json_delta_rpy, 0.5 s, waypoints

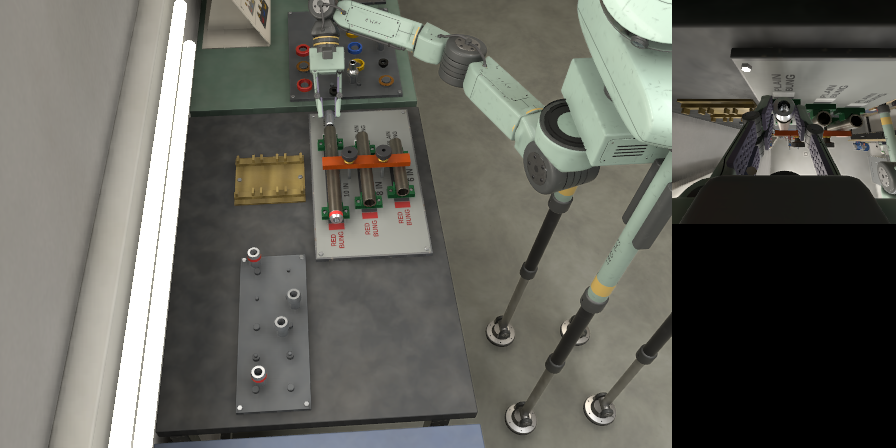R 666 -346 49, 1 74 -67, -100 1 0, 28. Base. Camera 717 838 1165, -3 -60 -80, -100 6 -1

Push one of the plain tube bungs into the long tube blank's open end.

{"arm": {"position": {"x": 1.2, "y": 27.5, "z": 0.1}, "rotation": {"roll": 0.3, "pitch": 0.4, "yaw": 0.1}, "grip": 0.00}}
